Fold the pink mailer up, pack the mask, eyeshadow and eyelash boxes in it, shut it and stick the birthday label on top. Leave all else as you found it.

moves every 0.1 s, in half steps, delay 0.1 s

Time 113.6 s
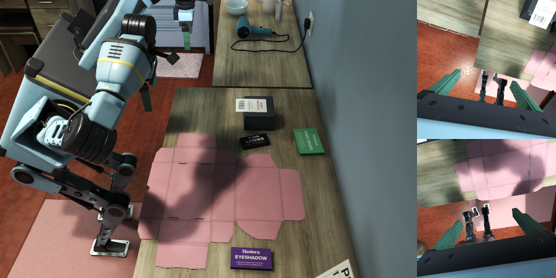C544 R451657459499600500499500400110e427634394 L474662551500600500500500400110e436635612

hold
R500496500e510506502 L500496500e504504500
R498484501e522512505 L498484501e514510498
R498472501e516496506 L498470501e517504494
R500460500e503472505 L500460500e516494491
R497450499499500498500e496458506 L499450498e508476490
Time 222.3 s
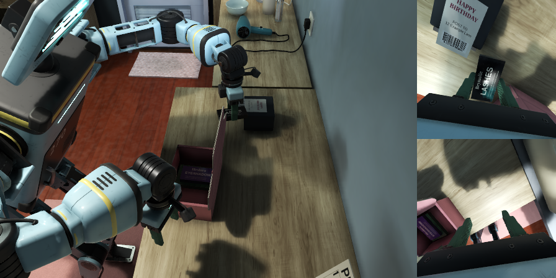C544 R467691369500600500459500409067e412622316 L510696487501600500519500402048e460643543

L426484477501506502500
L432488457499508503500
L438494438499508503500
L443498425501506502500e519492465
L448502420500506500500e524492452
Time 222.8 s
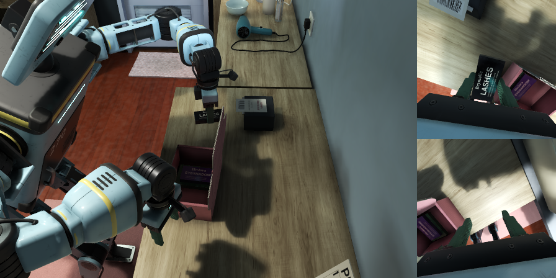C544 R467691369500600500459500409067e412621316 L489693475500600500513500401048e459641545

L455502422500506500500
L459510415501508502500
L465514410498506501500
L481510440498504501500
L495504480
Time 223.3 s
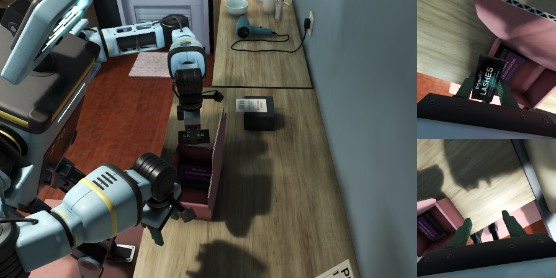C544 R467691368500600500459500409067e412621316 L480695453500600500507500400048e465642529

L500500500
L499500503
B499500500
B490501500
B476502499
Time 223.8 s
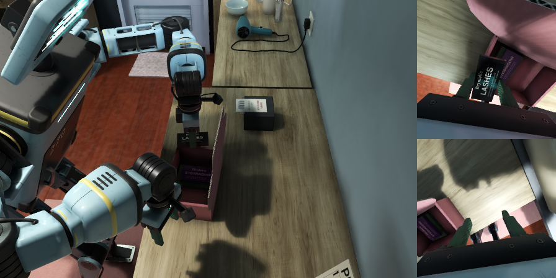C544 R466691369500600500459500409067e411621316 L479696454499600500507500400048e464642529

B464503499
B462503499
B470503499
B486501499
hold
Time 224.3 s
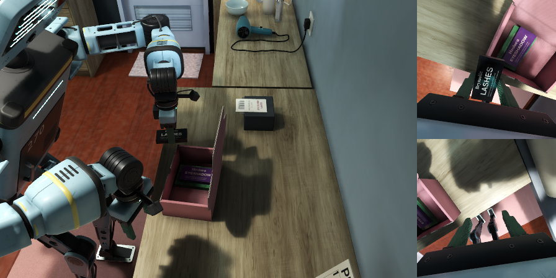C544 R449690373501600500459500409067e394621320 L462695457500600500506500400048e448642533

hold
hold
hold
hold
hold
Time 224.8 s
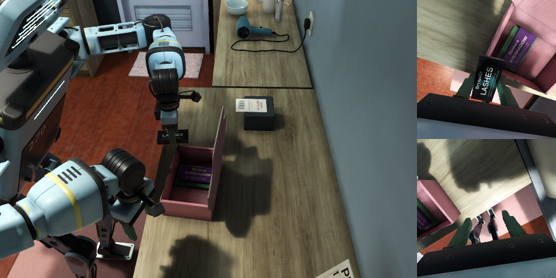C544 R450691372500600500459500409067e395621319 L463695457500600500506500400048e449642532

hold
L513504461500506500500
L525510420500512500500
L530512403500514500500
L533512404499514498500
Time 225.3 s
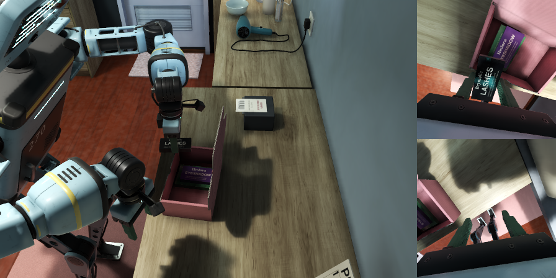C544 R450691372500600500459500409067e395621319 L468697443499600500499500400048e452643518

L532512406499516498500
L532512406499516498500
L533512404499514498500
L530510411499514498500
L517506446
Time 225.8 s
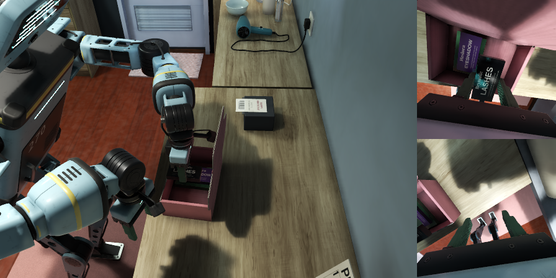C544 R450691372500600500459500409067e395621319 L476700418499600500486500401048e450644490

L507502481
L502500499
hold
L502506499
L510540498
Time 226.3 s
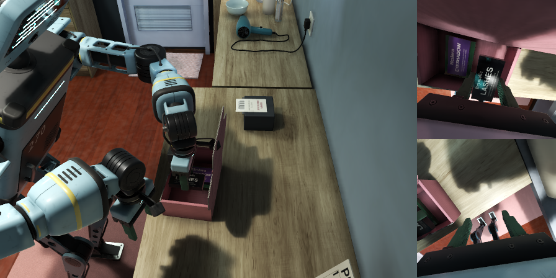C544 R450691372500600500459500409067e395621319 L477701416500600500485500401048e449645487

L516574497
L513588499
L504582498
L499564498
L500542500
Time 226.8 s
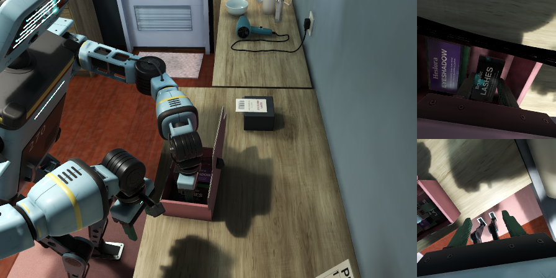C544 R450691372500600500459500409067e395621319 L479721415499600500484500401048e447655484

L503522501
L500508500499502498510
hold
hold
hold
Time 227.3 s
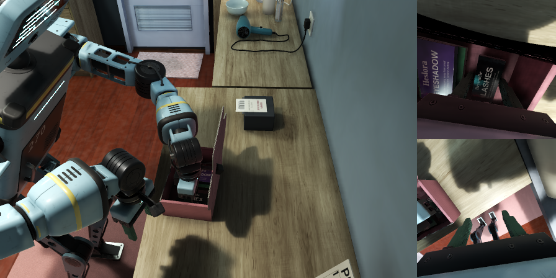C544 R450691372500600500459500409067e395621319 L479724415500600500484500401058e447657484

hold
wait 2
R500494504500510500496 L498456501
R502486508501520502491 L496414502
R501482511501524502500 L495398504
R501484511501524502496 L493410510501498502497
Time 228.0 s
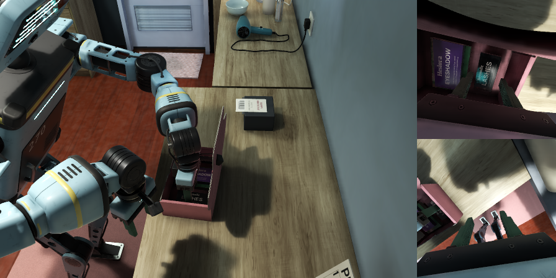C544 R451689373500600500450500413058e396621320 L479712415501600499484499401058e448652486

R502484510503526501500 L500424524501488502500
R502484510503526501495 L503442540501478502496
R501484511501524502500 L505456555499472503500
R501484513501524502496 L508466565500468504496
R503484512501524502500 L508470571500466504500
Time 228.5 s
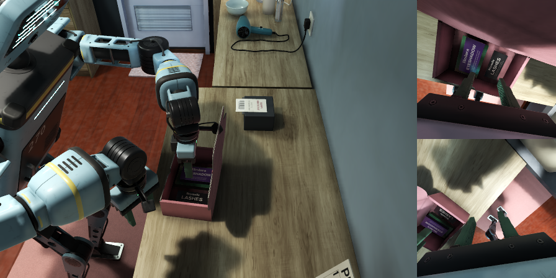C544 R451684376498600502429500429045e397618322 L479694427499600499504499400047e451642499

R502484510501524502496e504486509 L508470569499466503496
R504484509501524502500e501484506 L508470571499466503500
R504484509503524501495e503490507 L508470571502466504497
R506486508503524503500e503490507 L508470571502466504500
R508486507501524502496 L508472569499466503496
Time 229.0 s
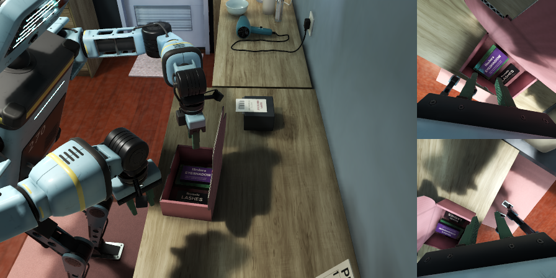C544 R452680379497600504415500447036e398615324 L482686447497600499536500407040e452638517

R509486509501524502500 L510470570499466503500
R511486510501524502500 L509470568499466503496
R518484510501524502500 L511470561499466503500e488480550
R525482511501524502500 L514472555500466504500
R534480513503524501500 L518472540502468504500
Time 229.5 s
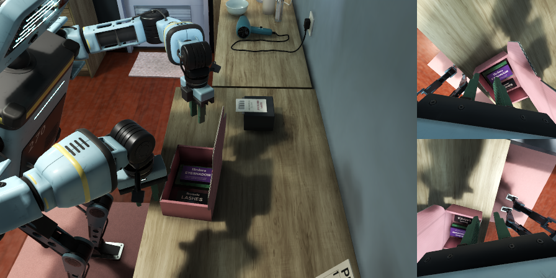C544 R457676382497600505405499468032e401612328 L485677464496600496564500424032e449634532

R542480516503524501497 L522476525501466502500
R552480513501524502500 L525476511499466503500
R557480513501524502500 L524478504499466503497
R559482513501524502500 L527480496499466503497
R558482511503524501500 L528480489501466502500
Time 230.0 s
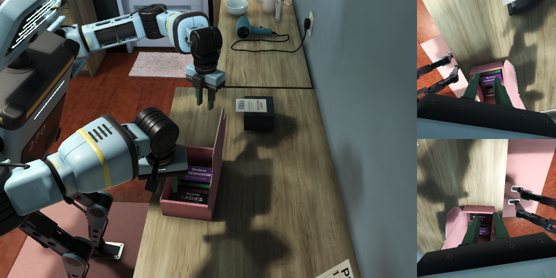C544 R471670385496600507400497491029e409611337 L491671468494600494585502448029e449631531

R558482511503524501500 L529480487501466502500
R558482511500524500500e529494548 L530480484499468503500
R557486513500524500500 L531482486499468503500
R554492512500522500500 L533488485500468500500
R553512511500514500500 L540508477500476500500
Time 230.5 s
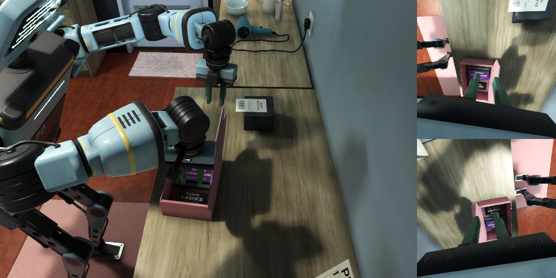C544 R485666388497600509401496512029e416611347 L499667464494600493597504474029e450628523

R551528510 L545524473500486500500
R531524505 L529522482500494500500
R510508502
hold
hold
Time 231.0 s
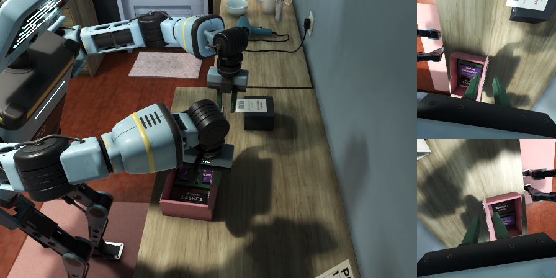C544 R493670390497600509401496515029e423616357 L506670460495600492599504484029e451629513

R501524502500502500500 L500524500500496500500
R502546504 L498546501500492500500
R500556504500504500500 L495554504500492500500
R498548505 L495548504500494500500
R496528502 L496530502500496500500
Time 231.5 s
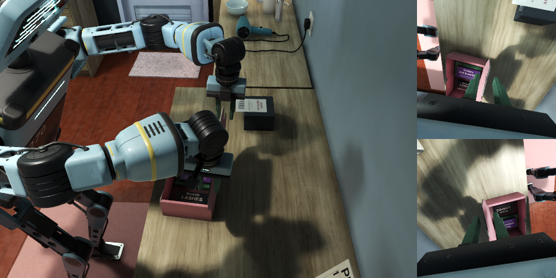C544 R493681391498600509402496518029e423620355 L505680461495600492599504489029e452635517

hold
R500500500
R501500502500500500471 L500498500500500500471
hold
R500500500 L500500500
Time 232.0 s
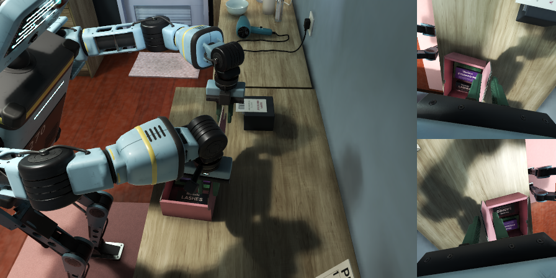C544 R493682391498600509402496518013e423620355 L505681460495600492599504490007e452635517

hold
hold
hold
R500500500500502500500 L500500500500498500500
R495500503500516500500 L496500500499486498500
R488500503501528497500e489482485 L489500501501472497500
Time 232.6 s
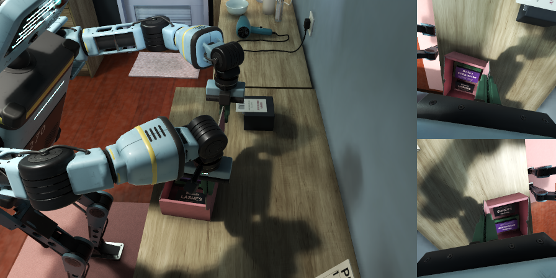C544 R492682391498600509403496523002e423620354 L504681460496600492600504494002e451635518

R486500504500534496500 L487500500500464496500
R487500506500536496500 L487500500498464496500
R487500506501536497500 L487500500499466498500
R487500506501534497500 L486500498499464498500
R487502506500534496500 L486502498498464496500
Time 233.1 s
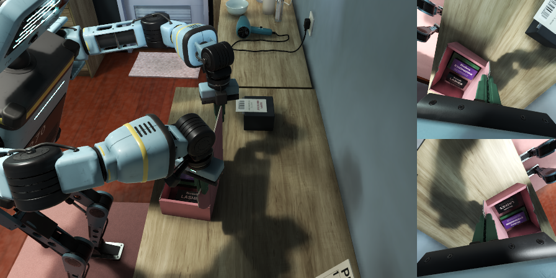C544 R489682392504600507415500553002e420615350 L500681460503600491596500527002e451635524

R488502508500536496500 L488502497498464496500
R488502508503536497500 L489502494499464498500e496494511
R491502509503536497500 L489502494499466498500e497490508
R491502509503534497500 L487502495499466498500
R489502509503534497500 L487502495499466498500
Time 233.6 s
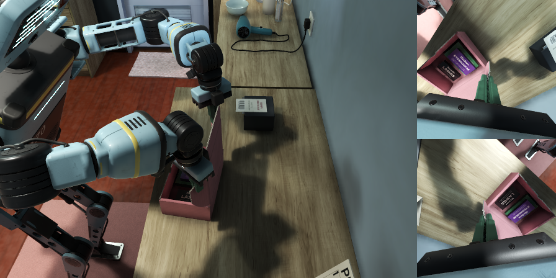C544 R486682394510599505437503578002e417611349 L497682459509599492582497557002e450634528

R492502510503536497500 L489502494499464498500
R492502510503536497500 L490502492497464499500
R492502510502534495500 L490502492497466497500
R494502511502534495500e497496499 L490502492497466497500
R494502511503534497500 L490502492497466497500
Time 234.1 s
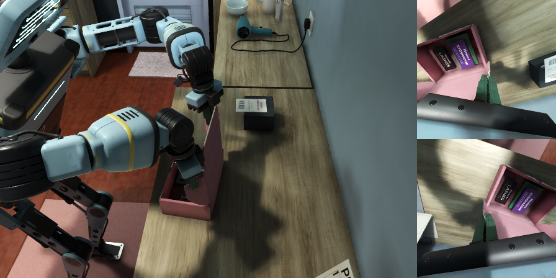C544 R483682397515599502463504593002e416607350 L494682458515599493562496578002e450634528

R494502511505536496500 L491502491497464499500
R494502511505536496500 L491502491497464497500
R494504511505534496500e499496503 L491502491497466497500
R497502512505534496500e504508498 L493502490495466498500
R497502512505536496500 L495502489495466498500
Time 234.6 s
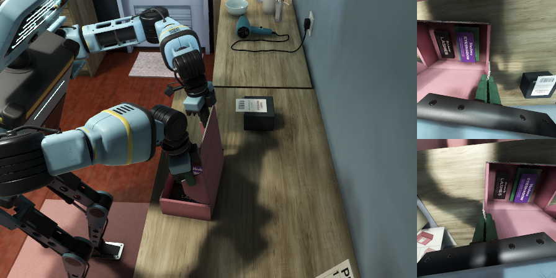C544 R482683400519598499495502600002e416606351 L492682455520598496533498594002e450633528

R499504512505534496500 L495502489495466498500
R496504511504532494500 L491504491496468495500
R488510508501522482500e491494491 L485510496495480485500
R478518506498508472500e487498477 L477516502495494474500
R473522504497502469500e487504473 L471520504494498468500
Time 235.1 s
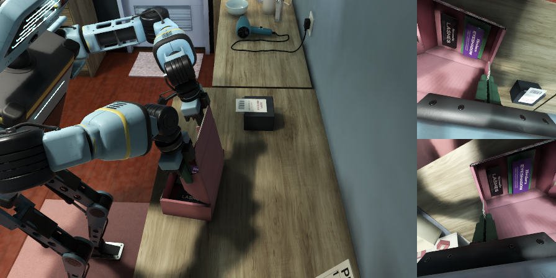C544 R479685402533594494522499598002e415605350 L488684454534594496508502600002e449634530

R473522504497500469500e491508476 L473522504497500469500
R473526504496500467500e498520477 L476524505496500467500
R475526503497500469500e506534480 L478526504497500469500
R477528502497500469500 L480528505497498469500
R479530503497498469500 L480528505497498469500
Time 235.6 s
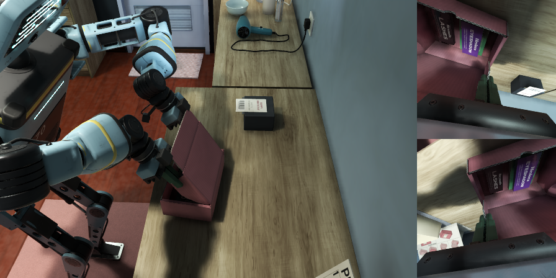C544 R473690403559580489521497598002e414608346 L482690454559580491509504599002e448636535

R481532502496498467500 L482530504496500467500e502522499
R481530502497500470500 L484528503497500469500e503526492
R487518501501500482500 L492516502499498483500
L498506501500498496500
hold
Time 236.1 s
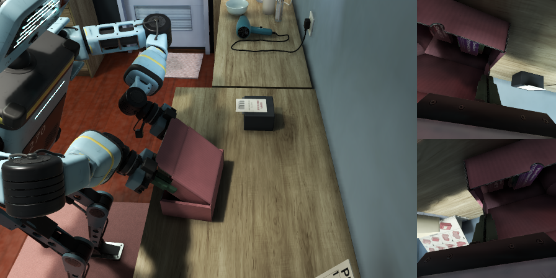C544 R469696404577562487520495598002e419617348 L478696455577563489511505599002e448643535

hold
R498504501501498502520
hold
hold
hold
R497496499
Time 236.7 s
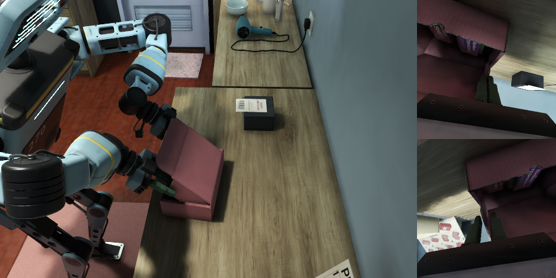C544 R469696404577563488519495598022e419617347 L478695455577563489511505599002e448643535

R479482503500504500500e497486503
R462468509500506500500e496474511
R459464510500504500500e493472510
R464470503e490476502
R476480491502500504500
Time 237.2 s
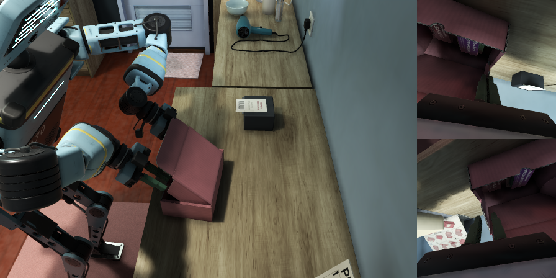C544 R461690406576563486522495597022e417611349 L478695455577563489510505599002e448643535

R487488471502500508500
R495490441502500510500e451506423
R499490421501498513507e432518401
R500492443498486514500e437522417
R501494478491474515514e457520445
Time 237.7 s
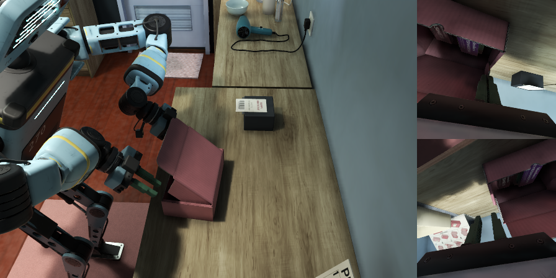C544 R458686392571570488521496598029e404613330 L478695455577563489510505599002e448643535

R500496496489470514500e471506470
R499498498489468514508e474504477
R499496498489468514500e476510476
R498496496489468514507e477510478
R498496496489468514500
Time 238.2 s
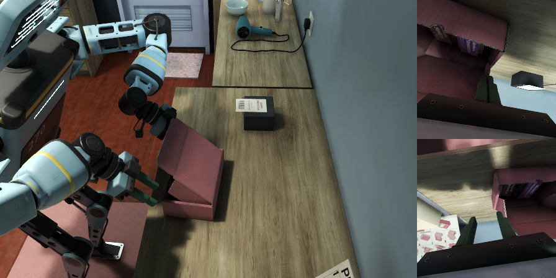C544 R458685391562578500491506599051e396616322 L478695455577563489510505599002e448643535

R497494499489468514508
R497492499489468514500
R498492496487468515507e490498493
R498494496487470515500
R497494499489468514508
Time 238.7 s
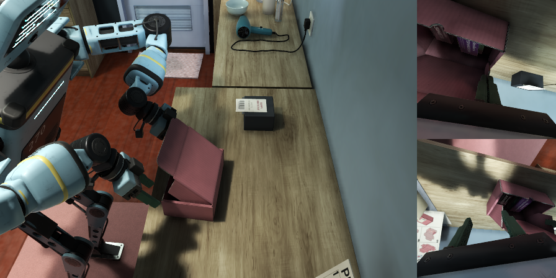C544 R457683390550586508461514591067e393614321 L478695455577563489510505599002e448643535

R497494499489468514500
R499492498489468514507
R500492500489468514500
R498494501487468515507
R498496501487468515500
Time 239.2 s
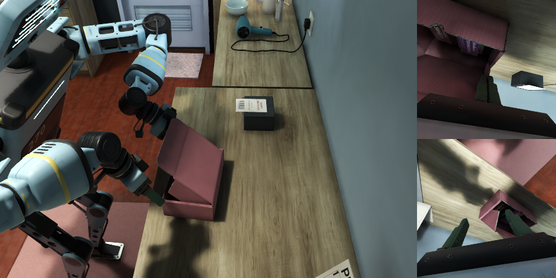C544 R457681390534593512434515573088e394612322 L478695455577563489510505599002e448643535

R498496501489468514508
R498494501489470514500e515490517
R498494501489470514507
R498494501489468514500
R499496503487468515504
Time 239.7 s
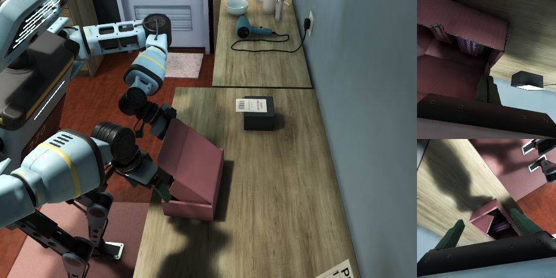C544 R456680390519598510415512552104e398611326 L478695455577563489510505599002e449643535

R503494512487470515500
R507492525488470517500
R512496550489472514500
R516504574490476511500e557490577
R518508591494486507500e557492586
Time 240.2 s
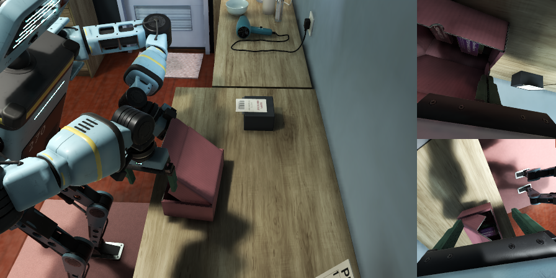C544 R458678398502600502402502522108e411609340 L478695455577563489510505599002e449643535

R517510600e549496583
R517514600500500500500
R517524594
R512534565
R507538534
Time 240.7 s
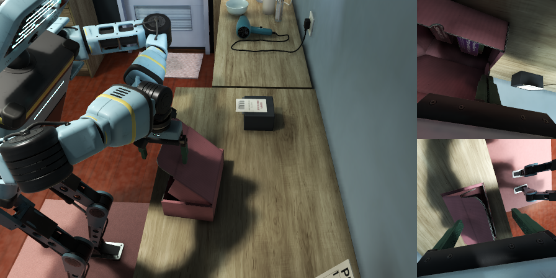C544 R462682422500600500402500518108e421610359 L478695455577563489510505599002e449643535

R502526510
hold
hold
hold
L502500499500500500520
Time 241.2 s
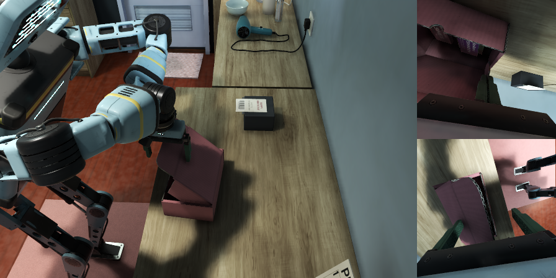C544 R463687426501600500402501518108e424612363 L478696455577563489510505599002e449643535

hold
hold
hold
L496496502
L485482505500502500500
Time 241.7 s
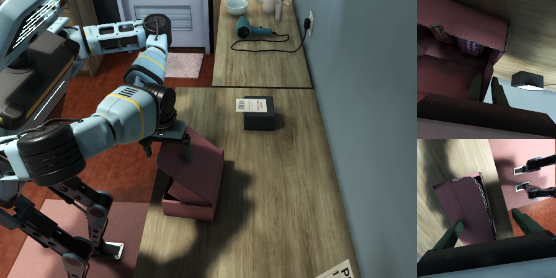C544 R463687427501600500402501518108e424613363 L478695455577563489510505599022e448643535

L470468507500506500500
L464466508
L467470509
L482478517500500504500
L498490529502500508500e486482533
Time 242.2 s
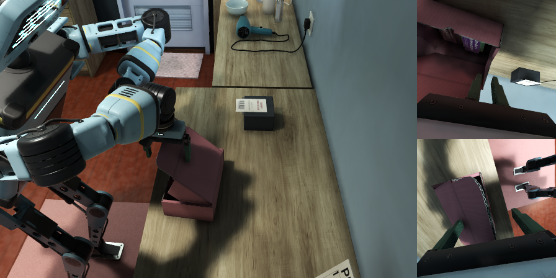C544 R463687426501600500402501518108e424613362 L470688457577563487513505599022e448640537

L519498555501500511500e471484566
L531500572501502513497e457490588
L531502558504514509500e455494580
L526500528504526505500
L523502511504532505500
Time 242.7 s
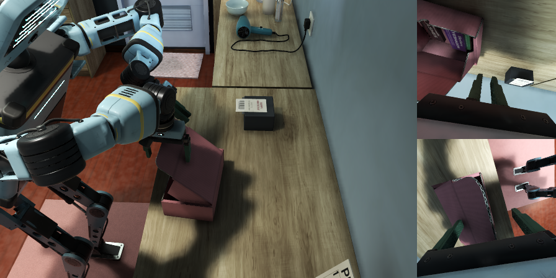C544 R463687426500600500402500518108e424613362 L477687471569570482522504597019e438636557

R498502501 L522500505506534504496
R493510503 L524500504505534502500
R486518509 L526500504505534502497
R484524509 L526500504505534502500e482486519
R484524509 L526500504503534503500
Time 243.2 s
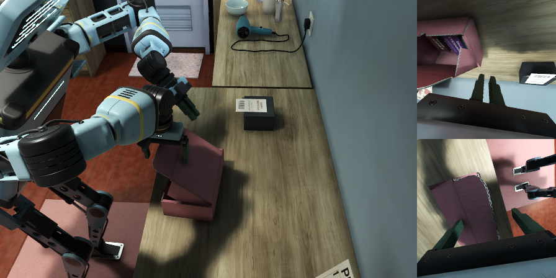C544 R461690427500600500402500518108e424613363 L483688472559573466549500587012e432636564

R486524509 L526500504504534505500
R485526511 L526502504506534504497
R487526510 L525500502505534502500
R489526509 L525500502505534502500
R493526508 L525500502505534502500
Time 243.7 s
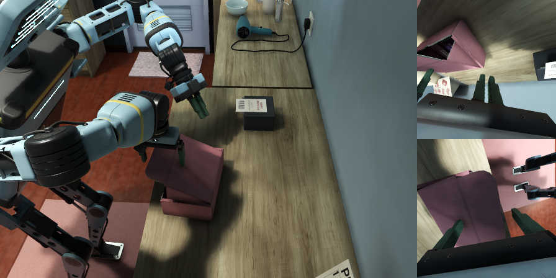C544 R457697430501600500402501518108e425616364 L490688473542577452576499565008e431633565

R493526508 L524502500505534502500
R494528507 L521502497505534502500
R494528507e505508511 L519502493505534502492
R497528508 L518504492505534502500e521508475
R497526508 L519506489506534504500e523504469
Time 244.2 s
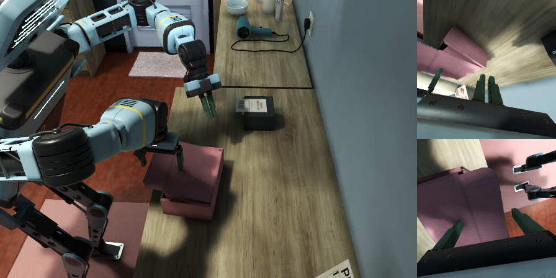C544 R456704432500600500402500518108e427619367 L496689472523580445593498537000e435634561

L529510471506534504500
R501506502 L537520448506534504500
L535526429506534504500
R500502500 L529528419506532504500
L524528414506532504500
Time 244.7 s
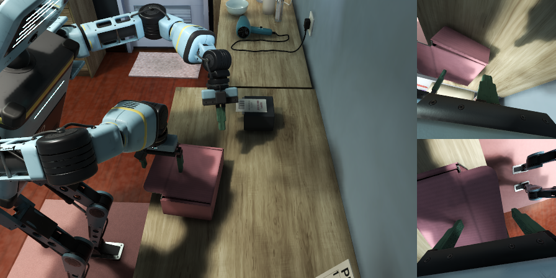C544 R456706432500600500402500518107e427619367 L504693459504584445600501509000e445638545

L525528416506532504500
L521524431506526504500
L517518446505520502500
L515516456504516500500
L512514464503514501500
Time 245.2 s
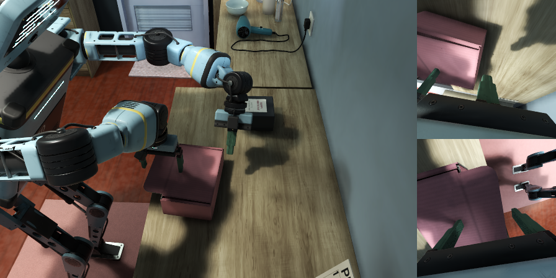C544 R456706432500600500402500518108e427619367 L509700439486586451598505482000e452645507

L506508480
hold
hold
hold
R504502500499500498500 L490538487
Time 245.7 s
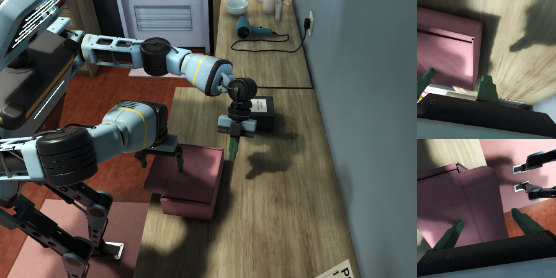C544 R456706432500600500402500518108e427619367 L510701436484586452598506479000e451646500

R506504499499498494500 L479572474
R509504500499498494500 L475576465
R507504501499500494500 L477552464
R507504501498500492500 L477530478
R509504500499500494500 L478514495
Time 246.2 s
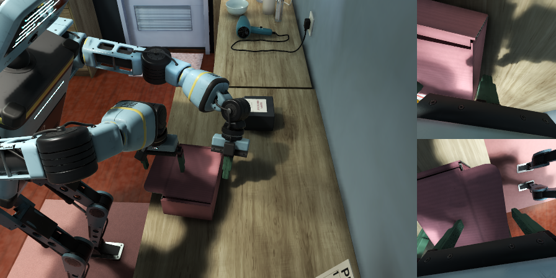C544 R457707433507600499402507517107e427619368 L503716429484586452598506479000e450654499

R517504499 L486504504
R522502496
R515502495
hold
R505500497499500498500
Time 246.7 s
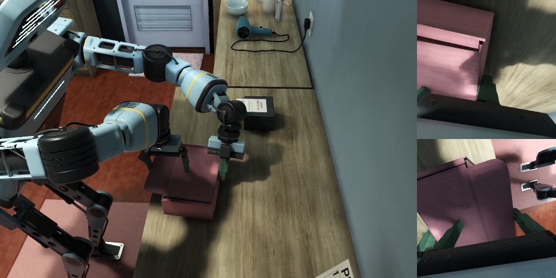C544 R460707432508600499402508517109e428620368 L502716429485586452598506480000e451654502

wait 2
R508502498
R510502498500500496500
R510504498499500489500
R510508498498502481500
R510512498495502476500
